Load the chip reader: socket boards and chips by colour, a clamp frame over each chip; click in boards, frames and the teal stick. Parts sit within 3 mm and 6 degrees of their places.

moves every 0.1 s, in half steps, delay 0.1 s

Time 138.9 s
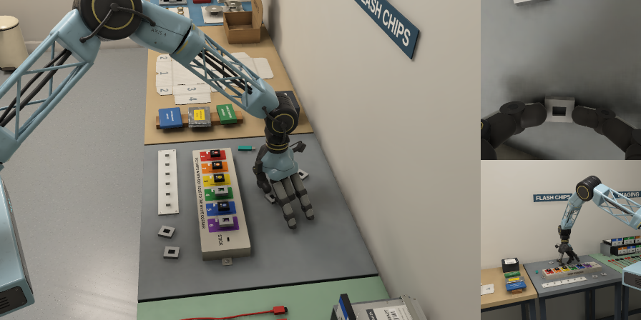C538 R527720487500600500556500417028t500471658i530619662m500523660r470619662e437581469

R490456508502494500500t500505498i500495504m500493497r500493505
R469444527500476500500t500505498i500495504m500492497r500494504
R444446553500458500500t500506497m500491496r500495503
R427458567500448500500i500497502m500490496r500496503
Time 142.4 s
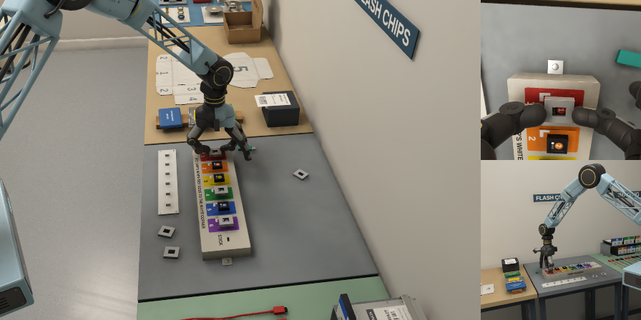C538 R485711526500600501599500513028t500471657i530594676m500523659r470595676e416566472

R500504500m500501500
R500496500500498500500t500499500
R508482498500492500500t500498500m500502500
R520470495500480500500t500496501i500507497m500505501r500507497
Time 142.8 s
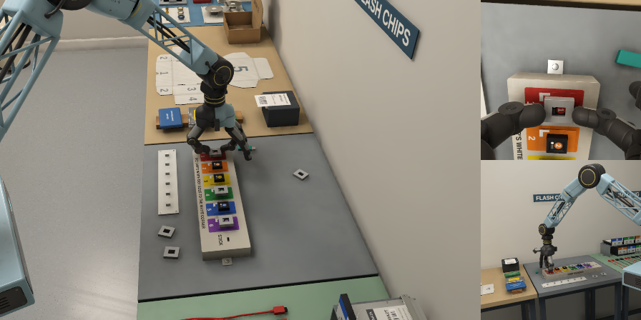C538 R485710527500600501599500515030t500470657i530594676m500523659r470595676e416566472

R546474490500456500500i500515492m500506501r500516492
R569488485500432500500t500499501i500517491r500517491
R585498482500418500500i500516490r500516490
R585498482500416500500i500513491r500513490
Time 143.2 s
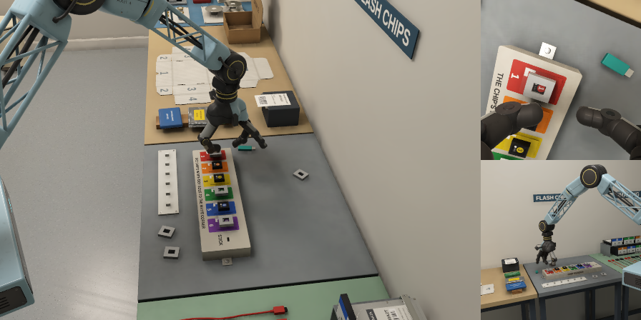C538 R498706524499600500583500556038t500467658i530612667m500529659r470612667e427567466

R583498482500416500500i500512491r500511491
R583502482500416500500i500509493r500508493
R585504482500416500500
R583502482502418500500
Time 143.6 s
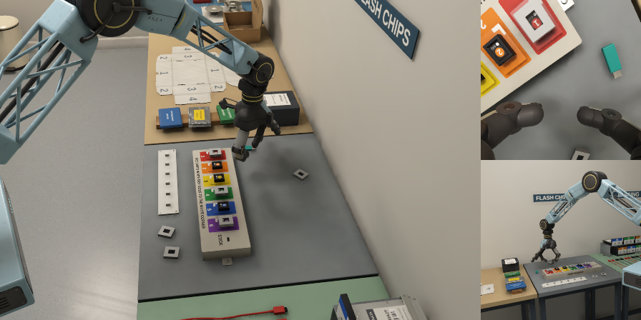C538 R516706520499600499536501593038t500468658i530624658m500529659r470623658e441574459

R583504482502418498500i500501499m500501501
R583506482502418498500
R583508482500416498500
R583510482500418500500e555556475
